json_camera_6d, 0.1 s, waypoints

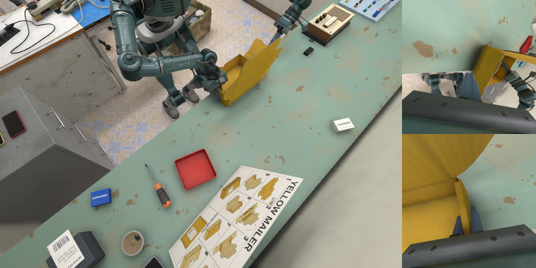R 93 -172 899, 31 67 67, -76 60 -25, 9. L 347 -442 925, -48 70 54, -49 29 -82, 0. Base. Camera 1576, -2 -40 -92
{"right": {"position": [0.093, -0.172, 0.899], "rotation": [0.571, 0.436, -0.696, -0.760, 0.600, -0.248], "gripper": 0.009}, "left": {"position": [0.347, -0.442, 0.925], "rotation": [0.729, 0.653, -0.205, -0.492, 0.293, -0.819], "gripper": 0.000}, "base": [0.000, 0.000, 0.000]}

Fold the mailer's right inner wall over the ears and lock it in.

{"right": {"position": [0.093, -0.165, 0.912], "rotation": [0.562, 0.420, -0.713, -0.761, 0.599, -0.248], "gripper": 0.007}, "left": {"position": [0.330, -0.419, 0.937], "rotation": [0.733, 0.647, -0.208, -0.493, 0.295, -0.819], "gripper": 0.000}, "base": [0.000, 0.000, 0.000]}
